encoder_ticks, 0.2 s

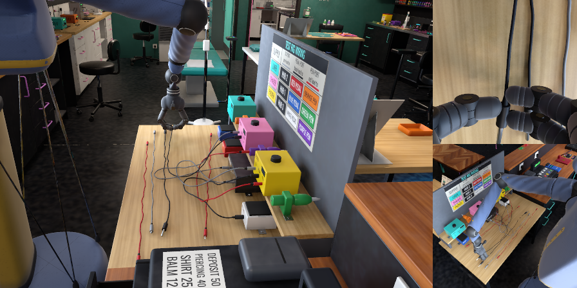R joints 79 12 -116 94 -61 -12 7, 642 55 838, -3 2 -100, -96 29 3, 4, tips 0 -15 158, 15 10 160, -15 13 160. Torso joints 920. Base. Camera 304 -1469 1501, 32 85 -43, 94 -33 5
2944,2190,723,3116,1353,1917,2130,4,0,-15,158,15,10,160,-15,13,160,920,0,0,2048

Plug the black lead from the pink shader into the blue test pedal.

2945,2205,750,3133,1332,1906,2238,0,0,-8,155,15,5,158,-15,8,158,920,0,0,2048
